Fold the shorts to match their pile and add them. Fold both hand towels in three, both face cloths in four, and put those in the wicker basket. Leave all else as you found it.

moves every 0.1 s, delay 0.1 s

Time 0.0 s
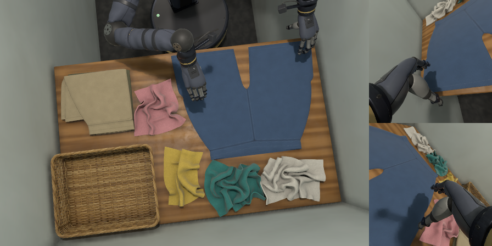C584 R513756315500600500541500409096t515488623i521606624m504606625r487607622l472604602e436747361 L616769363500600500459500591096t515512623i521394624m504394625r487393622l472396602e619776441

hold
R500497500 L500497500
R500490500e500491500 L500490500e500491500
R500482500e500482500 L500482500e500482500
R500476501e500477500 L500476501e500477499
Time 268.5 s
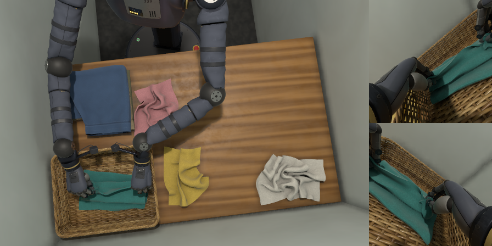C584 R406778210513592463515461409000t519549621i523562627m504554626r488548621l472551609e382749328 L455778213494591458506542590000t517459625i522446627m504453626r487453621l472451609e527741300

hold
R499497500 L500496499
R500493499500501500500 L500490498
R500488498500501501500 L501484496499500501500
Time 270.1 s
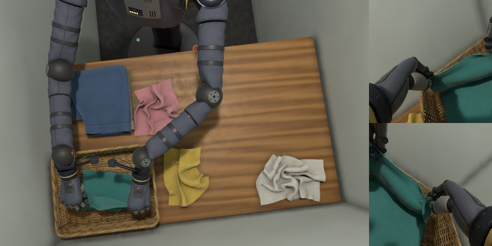C584 R406762200506588454508453412000t519550621i523562627m504555626r488548621l472551609e387741322 L455756196487587452506549587000t517459625i522445627m504452626r487453621l472451609e523729296

R498500481492503501500 L502497479494500501500
R498506481491504500500 L502502480494500501500
R498510482491503500500 L502506483494500500500
R500511486493502500500 L503507488
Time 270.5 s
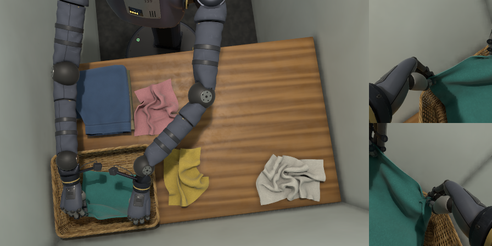C584 R406762192504582443504443418000t519550621i523562627m504555626r488548621l472551609e394737318 L455755188485583445506556583000t517459625i522445627m504452626r487453621l472451609e516728296

R498509491495502500500 L502508494497500500500
R498507498498501500500 L502505500
R497504504501500501500 L502503506500499500500
R498504509503499500500 L502503511502499499500e513502499
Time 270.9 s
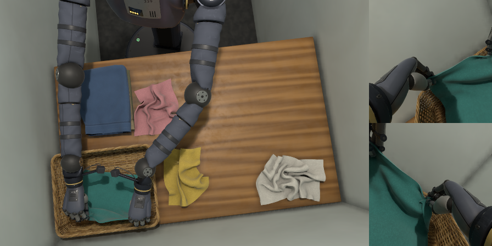C584 R406765189503579439504439421000t519550620i523562627m504555626r488548621l472551609e400733316 L455758186485581443506558581000t517459625i522445627m504452626r487453621l472451609e513729297

R497504512504498500500 L501505514503499498500
R498505512504498500500 L502505515503499498500
R498506512504498499500 L502506515503499499500
R499507512505498499500 L502507514503499499500
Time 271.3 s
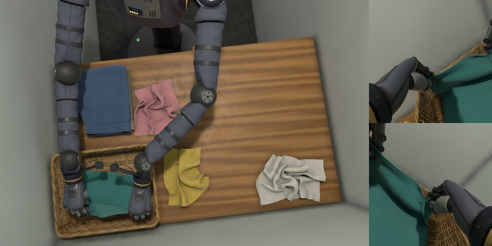C584 R406767193505582444506443418000t519550620i523562627m504555626r488549621l472551609e394739319 L455760192487583446506555583000t517459625i522445627m504452626r487453621l472451609e518731297

R499507512505497500500 L501508514503499499500
R498506511504497500500 L501508514503499499500
R498507511504498499500 L501509515503500499500
R499507511504498499500 L501509515503500498500
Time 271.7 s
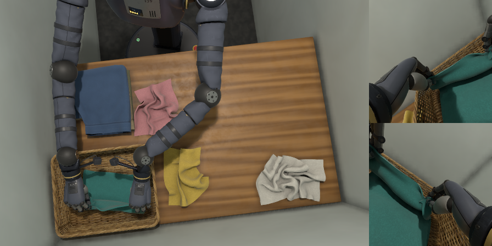C584 R406769198508586449509449415000t519550621i523562627m504555626r488548621l472551609e390742322 L455763198489586449506551586000t517459625i522445627m504452626r487453621l472451609e522734298

R500507512504498500500 L501509514503499498500
R499507511503498500500e488505507 L501510513
R499507510503498500500 L500511513502500499500e507504501
R499507510503498499500 L500511513503500499500e506503501
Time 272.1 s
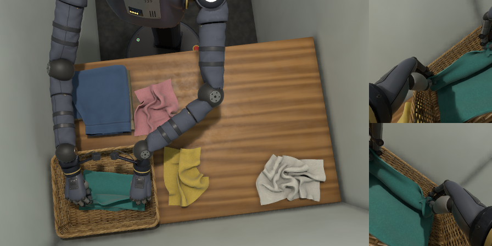C584 R406772203510588454511453413000t519550621i523562627m504555626r488548621l472551609e386745324 L455768204491587452506548587000t517459625i522445627m504452626r487453621l472451609e525736299

R499508510503498499500 L501510512503499499500e505503502
R499508509503498500500 L501512512502499499500
R499507509503498500500 L500512512502500499500
R499508509 L500513512502500499500
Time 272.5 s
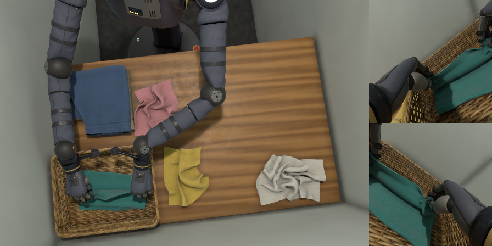C584 R406775207512590458513456411000t519550621i523562627m504555626r488548621l472551609e383747326 L455773209492589455506545589000t516459625i522445627m504452626r487453621l472451609e527738299

R499508508502499499500 L500512511502500499500
R499507507503499500500 L500510509
R500504505502499500500 L500507506501499499500
R500502503 L500504503
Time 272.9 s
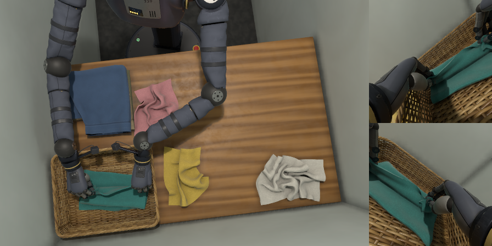C584 R406778210513591461514459410000t519550621i523562627m504555626r488548621l472551609e381748328 L455777214493590457506543590000t516459625i522445627m504453626r487453621l472451609e528741301

Ri496468485 L500501501
hold
hold
R499500501t502527482i497471487m501489493r499501501l500501501 L501499501t505459475i497527487m501511493r500499501l500498501
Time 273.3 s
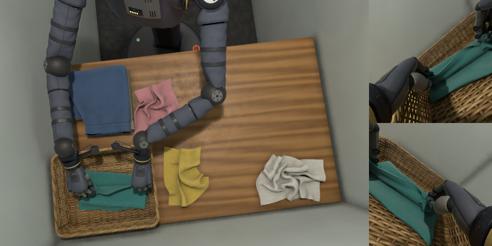C584 R406779210513591461514459410000t519550621i522562627m504554626r488548621l472551609e380749329 L455778214494590458506543590000t516459625i522445627m504453626r487453621l472451609e528742301

R499500502t499513493i498480492m501494496r499505501l500504501 L500499502t502473487i498518492m500505496r500497501l500497501
R499500503t497486502i499499497m500508499r500515501l500513501 L500500503t499500498i499499498m500489500r500492500l500489501
R499500503t497478504i499504498m500512500r500513500l500517500 Lt498513500i498489499m501482500r499482500l500481500
R500500503t496475504i497504498m500513499r501509499l500513500 L501500502t496516499i495485498m501481500r500484500l500485500
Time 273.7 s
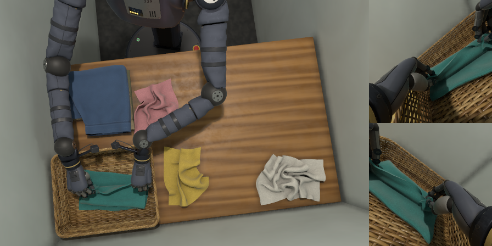C584 R406779211513591461514459410000t519547620i523563626m504557625r487557622l472558610e380749329 L455778215494590458506543590000t518459624i525444626m504448625r487448622l472445610e528742301

R500500503t496482503i498500499m501506500r500503499l501504499 L500500503t498508500i497496499m500495500r501497500l501498499
R501500504502500500500t499489501i499507500m500508500r500510500l501507499 L499500505502500500500t499506500i499495500m500496500r501496500l501496499
R500500506504500501500t500497500i500504500m500503500r500507500l500504499 L498500507504501500500t500504500i500497500m500497500r500495500l500495500
R500499507505500501500t501495500i501509500m500507500r500511500l500509500 L499499507505501500500t500510500i500490500m500489500r500487500l500489500
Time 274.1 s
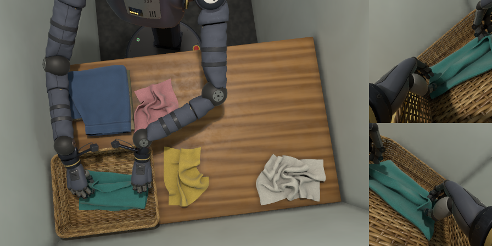C584 R406779213513592463514461409030t514523625i520568625m504569625r487567622l473569609e379750330 L455778217494591459506541591022t515472624i521435625m504435625r488437622l473434609e529742301

R500499508505500501500t500499500i501503500m500502500r500504500l500504500 L499500507505500500500t500503500i500497500m500497500r500495500l500496500
R500499508505500501500t500494500i500507500m500506500r500507500l500507500 L499500508505500500500t500508500i500492500m500491500r500491500l500491500
R500500508505500501500t500497500i500503500m500503500r500503500l500504500 L498500508505500499500t500503500i500497500m500497500r500497500l500495500
R500500507505500500500t500494500i500506500m500506500r500506500l500506500 L499500507504500499500t500508500i500492500m500492500r500492500l500492500
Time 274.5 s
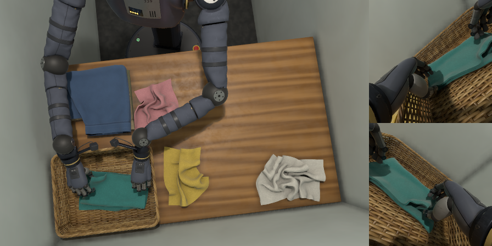C584 R406779216511595470515468406040t515519625i521575625m504575625r487575621l472577609e378749331 L454779220494594466507534594038t515479624i521427625m504427625r487426622l472424610e529741301

R500500507505499500500 L499500507504500500500
R500500507506499501500 L500501507505500500500
R500499507505500501500 L499500507505500500500e500495498
R502493505 L498493505
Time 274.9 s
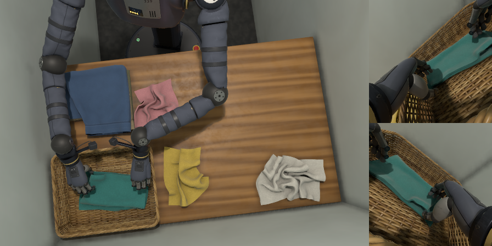C584 R406779220511597477516476404049t515515625i521579625m504579625r487579621l472581609e377748330 L454779223494596473507528596050t514485624i521421625m504421625r487420622l472419609e529741301

R502486503501500500500 L499486503
R502476502 L499477502
R501470501 L499470501
R501467500499500500500 L500467500
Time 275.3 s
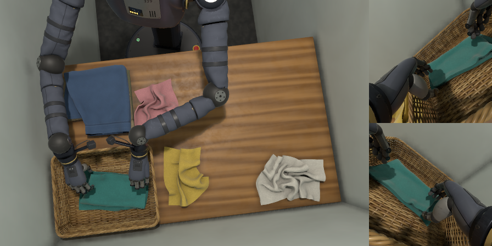C584 R406771221511597479515477404050t515515625i521579625m504579625r487580621l472582609e375746330 L453772225494596474507527596050t514486624i521421625m504421625r487420622l472419609e530738300

R501467498498501500500 L501468499499500501500
R501468496498501501500 L502468497498500502500e504485495
R501468494498501501500 L502469496498501502500e504484495
R501468493 L503468495498501501500e503485496
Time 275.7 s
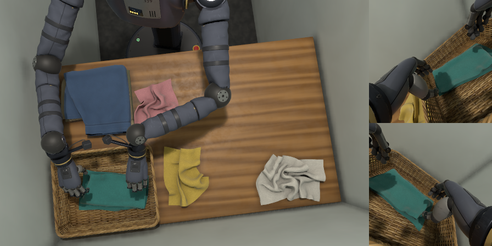C584 R407758220510597476515475404050t515515625i521579625m504579625r487580621l472582609e375741327 L454758224493596472506529596050t514486624i521421625m504421625r487420622l472419609e530732298

R501470492498501500500 L503469495498500501500e502486497
R501475493 L503475495
R501482496 L502482497499500501500
R500491498 L501491498
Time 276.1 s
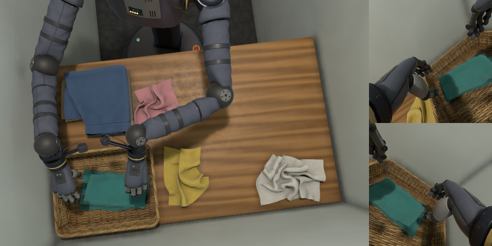C584 R407746217509596474514473405050t515515625i521579625m504579625r487580621l472582609e376735324 L455746222491595470506531595050t514486624i521421625m504421625r487420622l472419609e531726296

R500497499 L500497499
hold
hold
hold
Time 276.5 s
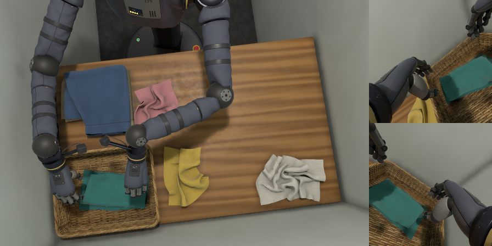C584 R407744216509596474514473405050t515515625i521579625m504579625r487580621l472582609e377733323 L455745221491595469506531595050t514486624i521421625m504421625r487420622l472419609e531725296

hold
hold
hold
hold
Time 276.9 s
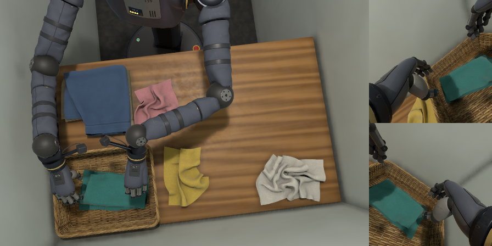C584 R407744216509596474514473405050t515515625i521579625m504579625r487580621l472582609e377733323 L455745221491595469506531595050t514486624i521421625m504421625r487420622l472419609e531725296

R499503501499497501500m500499500
R498507502499494503500t500502500m500500501r500498500l500498500
R497511502499491504500i500498500m500498500 L499500500
R497513503498488505500t500503500i500497500m500497500r500497500l500497500
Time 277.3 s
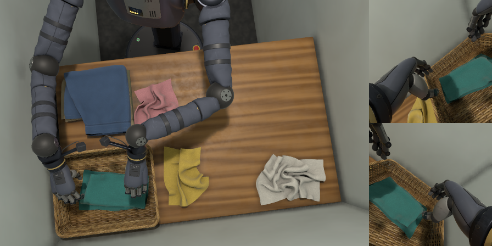C584 R407746217508596473520472406049t515515625i521579625m504579626r487579621l472581609e376734324 L455745221491595469506531595050t514486624i521421625m504421625r487420622l472419609e531725296

R498515503498486506500t501509499i500496500m500497499
R497515503498486506500t500503500m500497500r500497500l500497500
R497515503498487506500t501508499i500496500m500497500l500498500
R497515504499487505500t501517496i500491499m500494499r500497500l500497500
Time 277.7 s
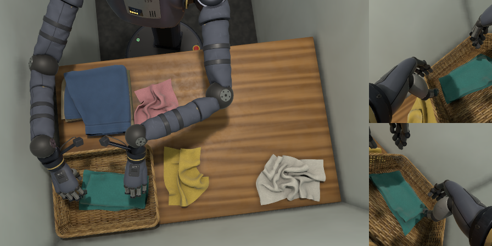C584 R405753218505596472541472413039t515521624i521575625m504575625r487576622l472578609e374736325 L455745221491595469506531595050t514486624i521421625m504421625r487420622l472419609e531725296

R498514503499486505500t500503500i500499500m500499500
R498513502498486506500t500509498i500495499m500497499r500497500l500497500
R499513502498487506500t499490502i500502501m500500501
R498514502499487506500t499494501i500499500m500498500r500497500l500498500
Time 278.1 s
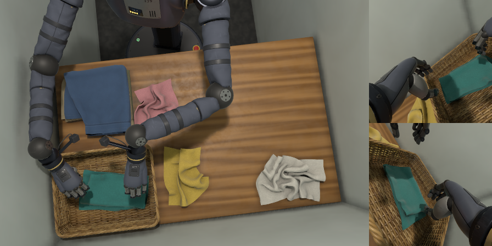C584 R404759219503595470560475424026t516531623i521570624m504572625r487573621l472575609e374737326 L455745221491595469506531595050t514486624i521421625m504421625r487420622l472419609e531725296

R498513502499486506500t500498501m500500501
R499512502498487505500t500498501i500499500m500498500r500498500l500498500
R500513501498489505500t501505499i500498500
R500514501499491504500t500498501i500499501
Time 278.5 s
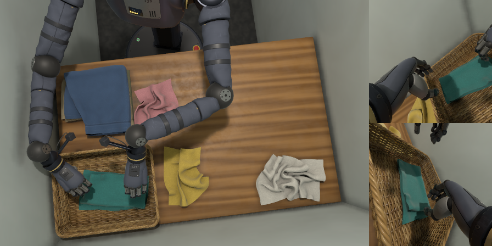C584 R403765219501595469575479437030t515526624i521570625m504571625r488570621l472573609e376736325 L455745221491595469506531595050t514486624i521421625m504421625r487420622l472419609e531725296

R500514500500495502500t500499500
R500515500
R500516500
R500517501t500499500
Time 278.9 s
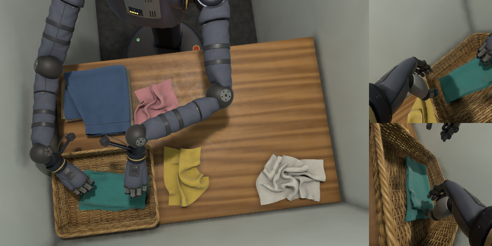C584 R403771219500595468579481442030t515525624i521569626m504570625r488570621l472572609e378737324 L455745221491595469506531595050t514486624i521421625m504421625r487420622l472419609e531725296

R500516500
R500516500
R500516500
R500516500
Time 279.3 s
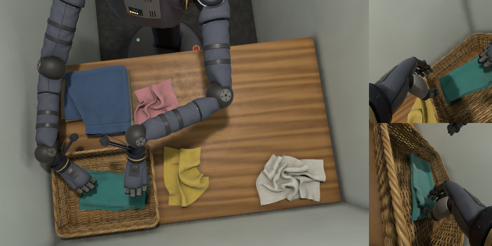C584 R403778219500595469579481442030t515524624i521569626m504570625r488570621l472572609e379740325 L455745221491595469506531595050t514486624i521421625m504421625r487420622l472419609e531725296

R500512500
R500508501
R500504500
hold
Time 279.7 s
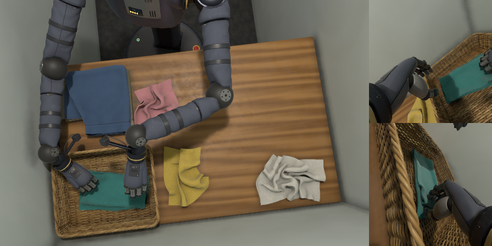C584 R403783219500595468579481442030t515524624i521569626m504570625r488570621l472572609e381742325 L455745221491595469506531595050t514486624i521421625m504421625r487420622l472419609e531725296

hold
hold
R501500500t500501500i500499500m500499500r500499500l500499500
Rt500503500i500497500m500497500r500497500l500497500
